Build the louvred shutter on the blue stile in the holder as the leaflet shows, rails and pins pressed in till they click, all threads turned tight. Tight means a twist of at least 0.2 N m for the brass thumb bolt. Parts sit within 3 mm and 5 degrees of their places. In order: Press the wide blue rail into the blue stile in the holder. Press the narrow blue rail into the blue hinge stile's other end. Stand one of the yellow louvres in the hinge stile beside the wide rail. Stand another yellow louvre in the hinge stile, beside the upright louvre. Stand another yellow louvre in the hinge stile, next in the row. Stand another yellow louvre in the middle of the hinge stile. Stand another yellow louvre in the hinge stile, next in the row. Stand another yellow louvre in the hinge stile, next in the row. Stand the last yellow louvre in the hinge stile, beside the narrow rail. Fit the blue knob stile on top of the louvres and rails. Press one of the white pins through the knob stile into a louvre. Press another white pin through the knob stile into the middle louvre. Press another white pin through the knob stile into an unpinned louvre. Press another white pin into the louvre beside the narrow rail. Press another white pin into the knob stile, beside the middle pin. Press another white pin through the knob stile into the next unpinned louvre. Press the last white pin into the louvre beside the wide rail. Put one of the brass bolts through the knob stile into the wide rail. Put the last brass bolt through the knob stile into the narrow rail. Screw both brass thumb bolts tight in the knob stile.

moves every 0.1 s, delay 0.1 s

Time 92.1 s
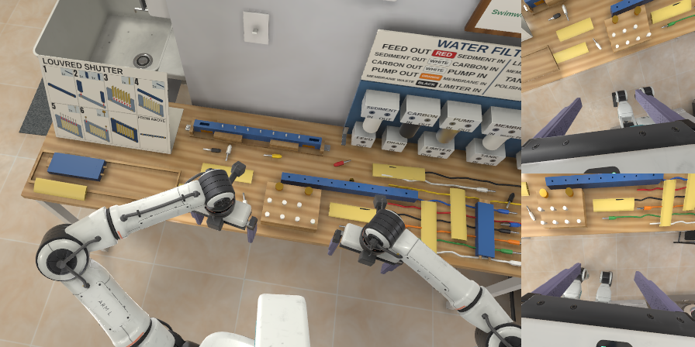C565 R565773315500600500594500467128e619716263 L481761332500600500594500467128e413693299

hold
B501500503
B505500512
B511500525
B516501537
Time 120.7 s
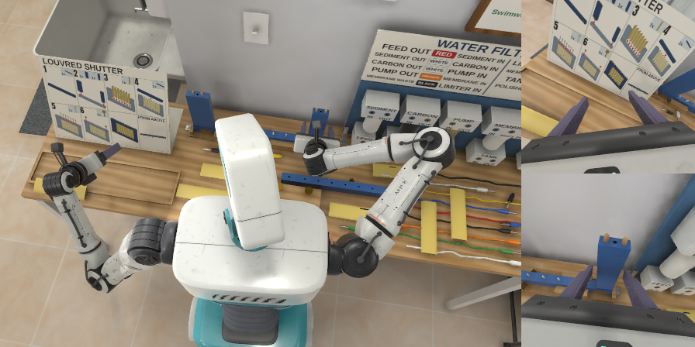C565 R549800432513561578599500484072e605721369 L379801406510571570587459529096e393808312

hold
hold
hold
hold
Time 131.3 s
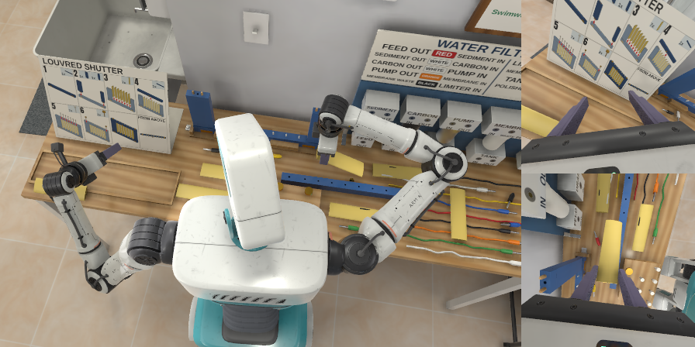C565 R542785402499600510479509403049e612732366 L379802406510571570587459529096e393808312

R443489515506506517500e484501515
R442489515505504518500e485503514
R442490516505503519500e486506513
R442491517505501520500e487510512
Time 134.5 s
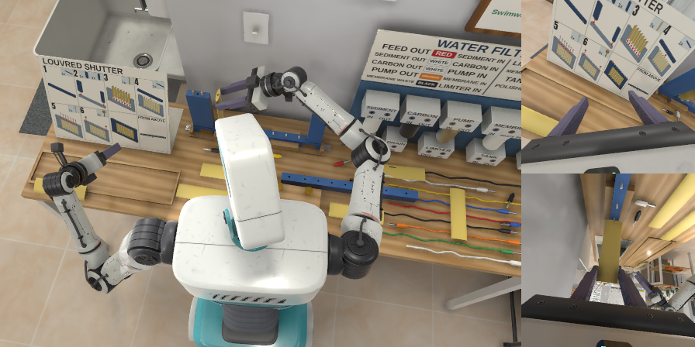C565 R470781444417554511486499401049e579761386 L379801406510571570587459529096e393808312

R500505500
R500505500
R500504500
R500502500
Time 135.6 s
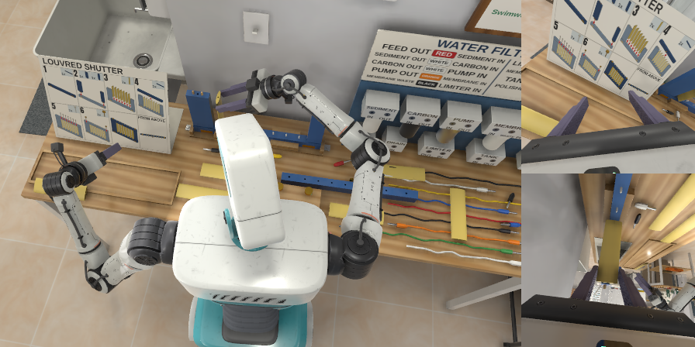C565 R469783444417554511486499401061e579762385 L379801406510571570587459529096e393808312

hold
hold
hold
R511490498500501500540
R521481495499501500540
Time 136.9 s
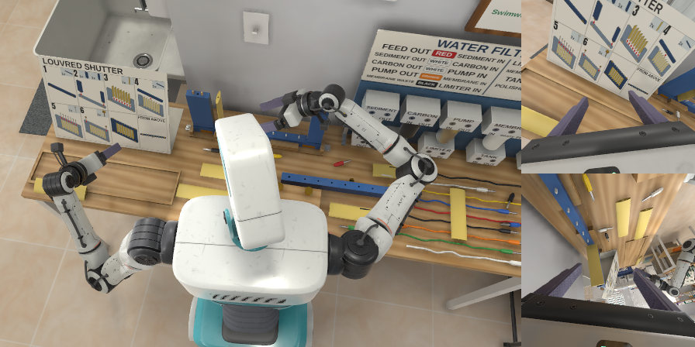C565 R501780421422561512457461418124e611758368 L379801406510571570587459529096e393808312

R545511465478516498500e535490462
R546512467477517498500
R547512469477518498500
R548513471478518498500
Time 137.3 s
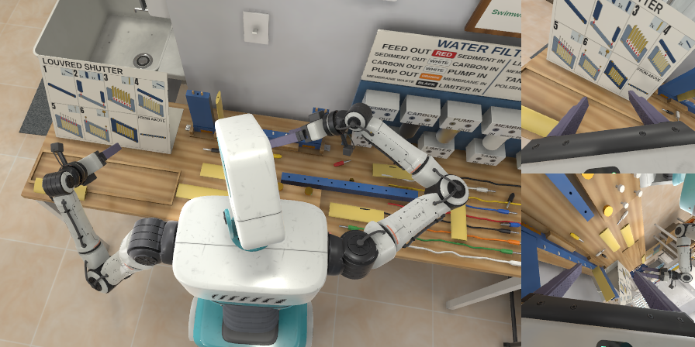C565 R522785407427567511438440449124e626754350 L379801406510571570587459529096e393808312

R549513473478519498500
R550514475478520498500
R551515478478521497500
R552515480478521497500
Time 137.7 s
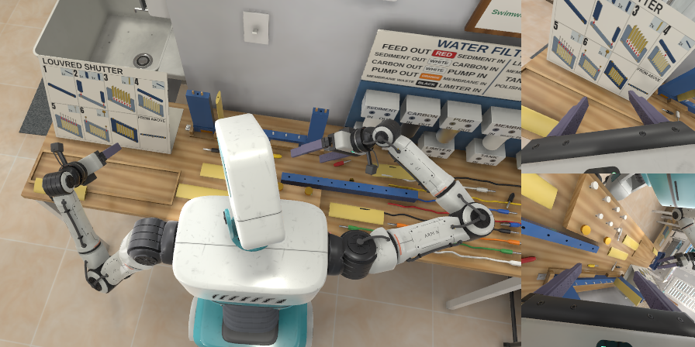C565 R543790396432573510427433491124e634750330 L379801406510571570587459529096e393808312

R553516483479521497500
R554517485479522497500
R554517488480523497500
R554517491481523497500
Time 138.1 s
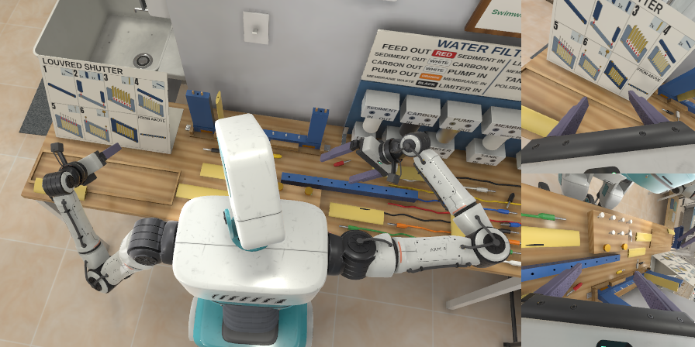C565 R567797390438578509429440536124e636746314 L379801406510571570587459529096e393808312

R555517494481523497500
R555517496481523497500
R554518498482524496500
R554519501483524496500
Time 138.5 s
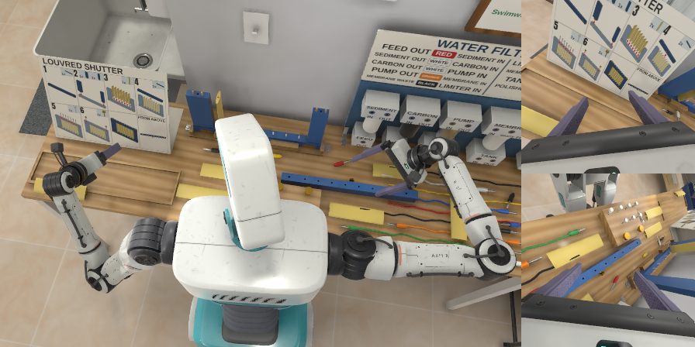C565 R590805388445583507446458573124e636744309 L379801406510571570587459529096e393808312

R555518504484524496500
R554518506485524496500
R553519508485523496500
R552519510486523496500
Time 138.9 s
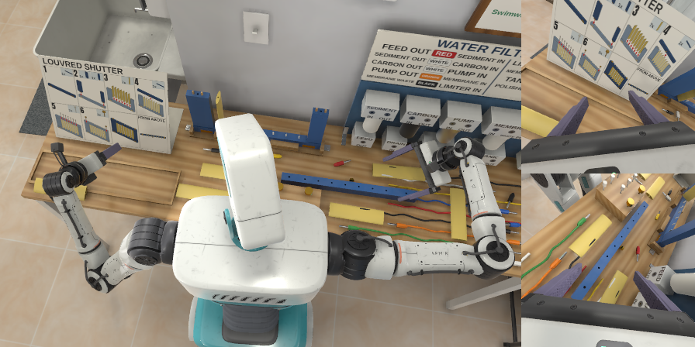C565 R614813391451587505476481595124e636746313 L379801406510571570587459529096e393808312

R550518513488522496500
R545516513490520496500e499508525
R535513511492516497500e498505523
R525509509494511497500
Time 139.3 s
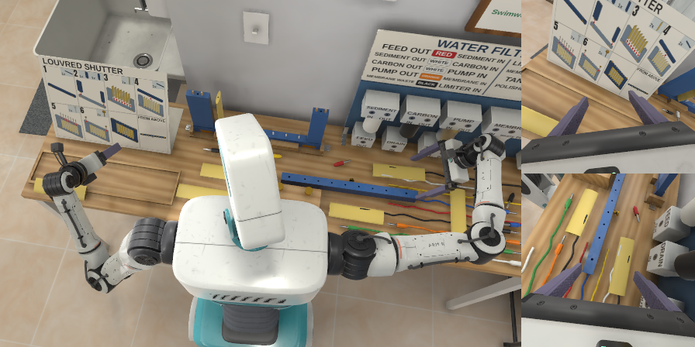C565 R633820396456590505505497600124e635750323 L379801406510571570587459529096e393808312

R513505506497506498500
hold
hold
hold
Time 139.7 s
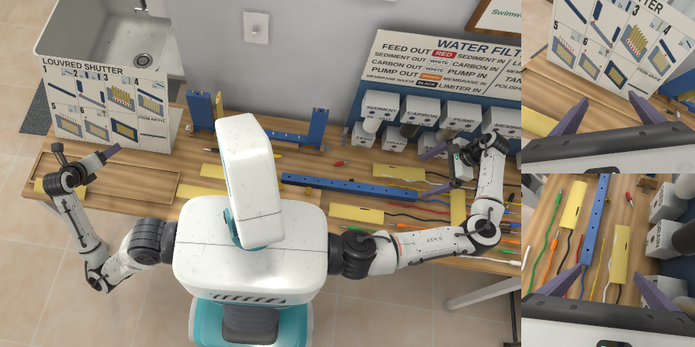C565 R637821397458591504511500599124e635751326 L379802406510571570587459529096e393808312

hold
hold
R501508500
R502515499
R502519499
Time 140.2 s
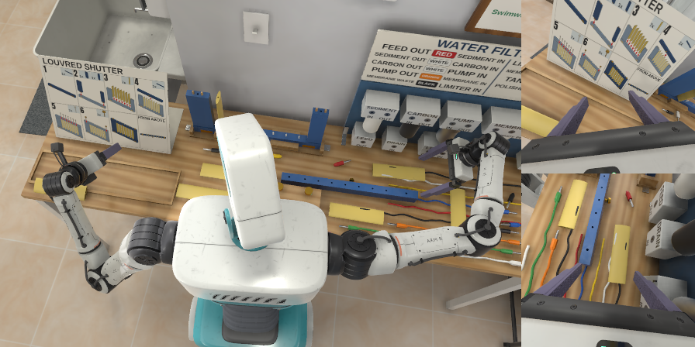C565 R637823397458591504510500599124e635752326 L379802406510571570587459529096e393808312

R501519500
R500516500
R500512500
hold
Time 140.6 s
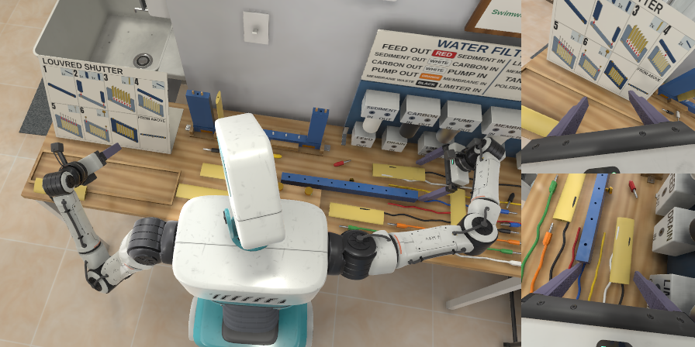C565 R637830397458591504510500599124e634753328 L379801406510571570587459529096e393808312

R500502500
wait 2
R500500500500500500460
R500500500500500500460
R500499500500500500460
hold
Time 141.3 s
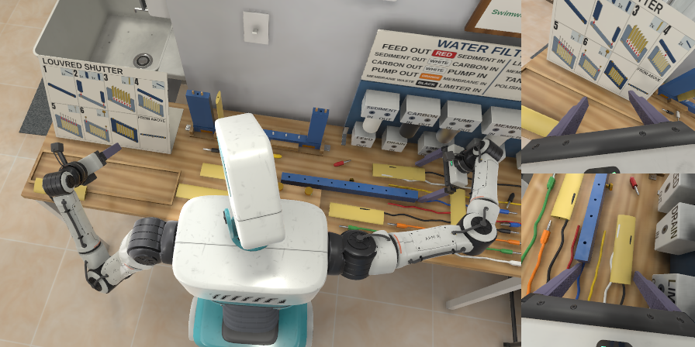C565 R637831397458591504510500599124e634753328 L379801406510571570587459529096e393808312

R500500500500500500460
R500500500500500500460
R500500500500500500460
R500500500500500500464
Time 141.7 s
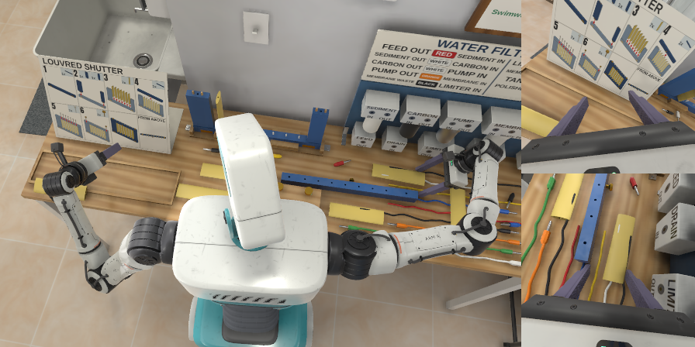C565 R637831397458591504510500599063e634753328 L379801406510571570587459529096e393808312

hold
hold
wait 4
R499487500
R497474499500499500500
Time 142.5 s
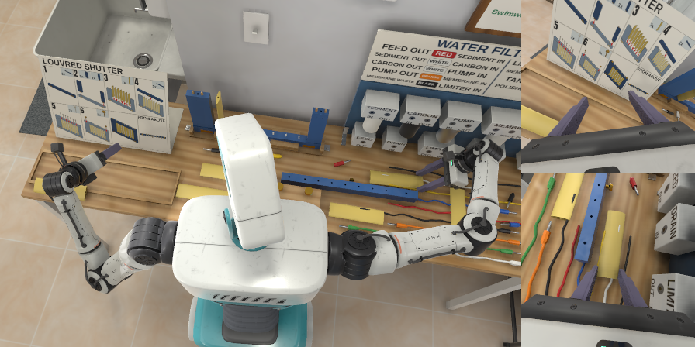C565 R637831397458591504510500599049e634753327 L379802406510571570587459529096e393808312

R491470497500496501500
R481473494500491502500
R468474490500486504500
R459474487500482506500
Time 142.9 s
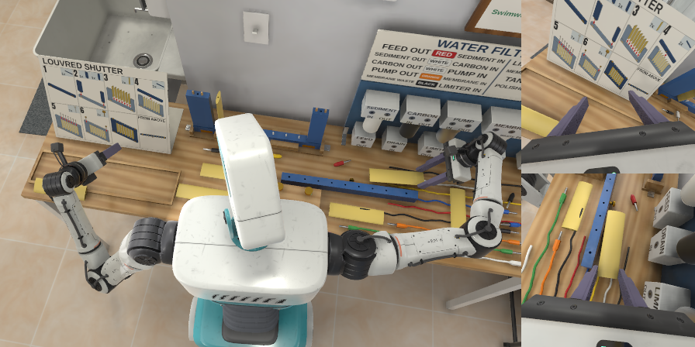C565 R631818395457590501501500600049e635750323 L379801406510571570587459529096e393808312

R454473486501480508500
R452473485502479509500
R451472486503479510500
R450472487503480510500
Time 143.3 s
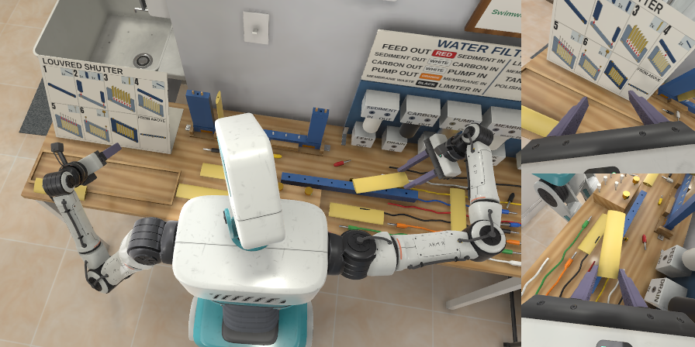C565 R611807388449585488471496596049e636748322 L379801406510571570587459529096e393808312

R450473488505480511500
R450473489506480512500
R449472490507480512500
R449472492509480512500
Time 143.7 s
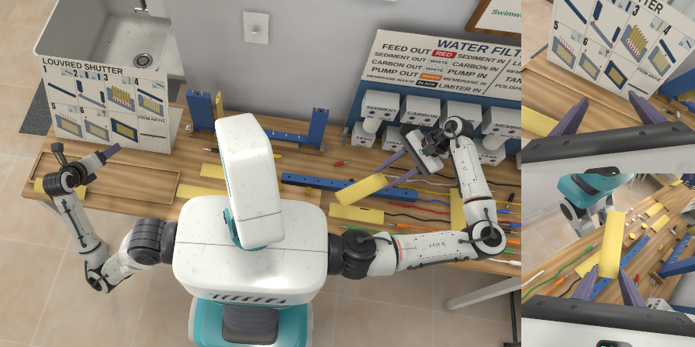C565 R590795383442578478446483582049e635748323 L379801406510571570587459529096e393808312

R450473494510481513500e500498509
R449474495511482514500
R448474496513482515500
R448475498515482515500
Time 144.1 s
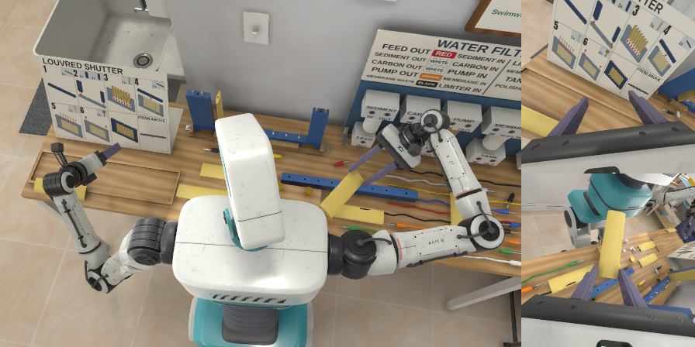C565 R568783379435571472430459559049e634748329 L379802406510571570587459529096e393808312

R448476501517483515500
R448477503518484515500
R448478506521484515500
R447480510523484516500
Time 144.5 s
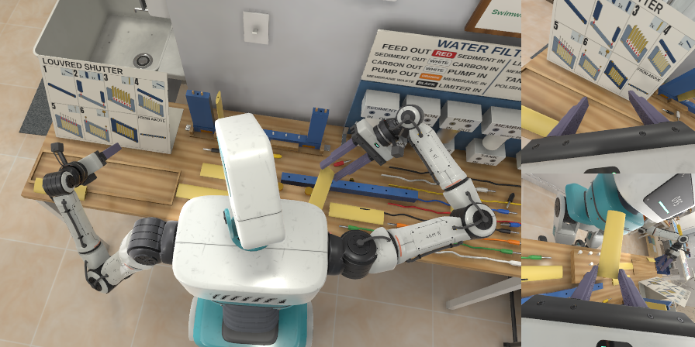C565 R545773379428563471431433526049e631750338 L379801406510571570587459529096e393808312

R447483514525485515500
R449487517527486514500
R451489520529487514500e484507529
R453492523529488513500
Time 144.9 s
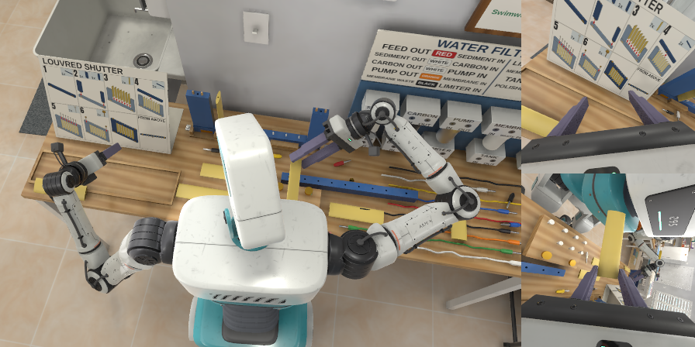C565 R523766385421557476446418482049e625754352 L379802406510571570587459529096e393808312

R456496527530489511500
R458499529531490510500
R460502532532491509500
R461504534532492508500
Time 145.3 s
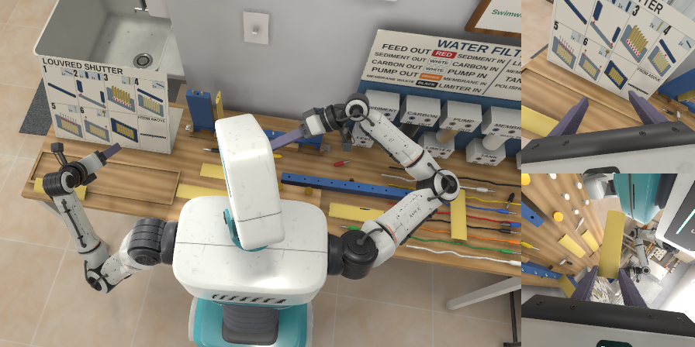C565 R503765395416552486466429438049e615759364 L379801406510571570587459529096e393808312

R463507536533493507500
R465510539533493506500
R468512541533494504500
R471514543532495503500
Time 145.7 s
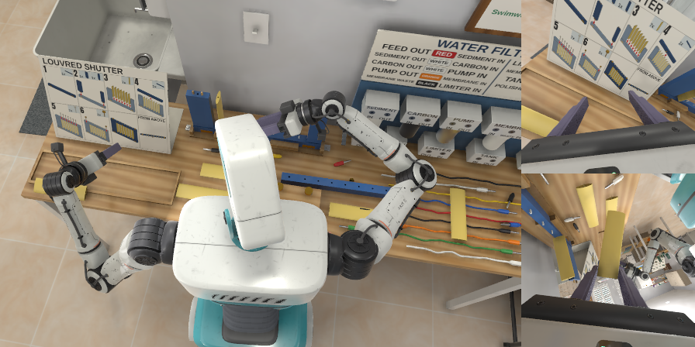C565 R487768410411546499482464408049e603765372 L379801406510571570587459529096e393808312

R478515545527496502500
R486515546520497501500
R496512546512499500500
R503510543
